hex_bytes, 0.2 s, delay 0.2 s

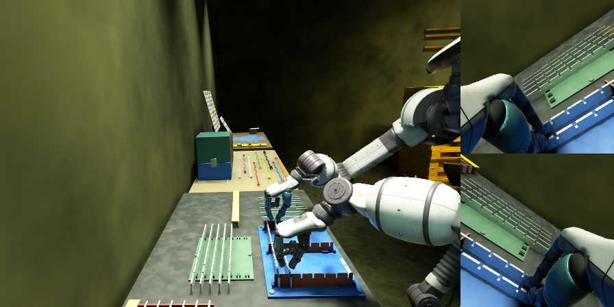R 158 490 1105, -13 99 1, -99 -13 2, 0, tips 21 45 152, 24 72 154, 9 55 79. L 148 490 780, -14 99 0, 99 14 -3, 0, tips 22 -44 153, 25 -72 155, 9 -56 79. Base. Camera 558, -1 20 98, 100 4 0

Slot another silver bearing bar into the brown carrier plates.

803A50841818818802FFF8008008007F281380F80080884E7F95B384B7F18047FFFFF7FD80F8008008008008008087EF800800800
